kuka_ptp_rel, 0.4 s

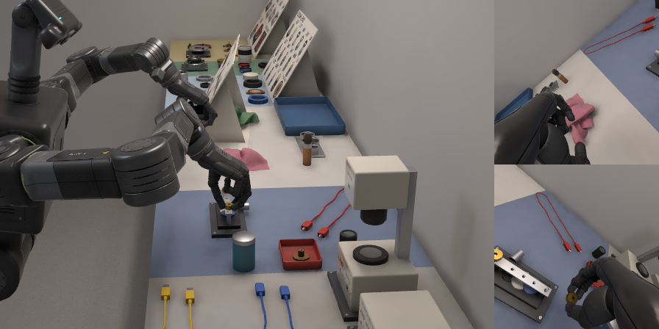R joints 116 37 -96 122 -115 84 -92, 484 -93 90, 0 0 -100, 100 -2 0, 11, tips 15 31 124, 24 58 125, 6 56 125, -10 43 56, -22 42 51. L joints 114 81 -83 132 77 -80 51, 422 303 128, 0 0 -100, -100 2 0, 22, tips 16 -21 107, 16 -73 108, 6 -43 74, -10 -40 66, -21 -39 59. Torso joints 175. Base. Camera 380 -1491 733, 9 93 -37, 99 -10 0

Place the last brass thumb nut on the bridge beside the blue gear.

R: PTP_REL {A1 -1.14, A2 -5.55, A3 -0.02, A4 -2.58, A5 -0.96, A6 0.95, A7 2.93}
R: GRIP(0.0)
L: PTP_REL {A1 0.07, A2 -0.04, A3 0.06, A4 0.10, A5 0.03, A6 -0.12, A7 0.11}
L: GRIP(22.4)
